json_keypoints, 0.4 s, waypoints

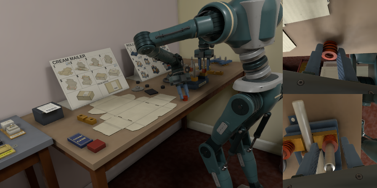R 321 -36 100, 0 0 -100, -96 -30 0, 41. L 209 258 23, -42 10 -90, -23 -97 0, 27. Base. Camera -609 1066 471, 79 -51 -34, -57 -81 -10
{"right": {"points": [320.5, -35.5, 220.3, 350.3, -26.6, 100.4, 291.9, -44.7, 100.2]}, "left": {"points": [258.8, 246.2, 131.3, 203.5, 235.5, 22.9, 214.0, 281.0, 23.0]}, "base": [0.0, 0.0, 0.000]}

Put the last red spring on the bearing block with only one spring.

{"right": {"points": [321.9, -35.4, 229.7, 350.2, -26.7, 109.5, 291.8, -44.7, 110.0]}, "left": {"points": [261.3, 248.1, 141.6, 208.4, 248.8, 33.5, 212.7, 268.4, 33.4]}, "base": [-0.5, 0.2, 0.000]}
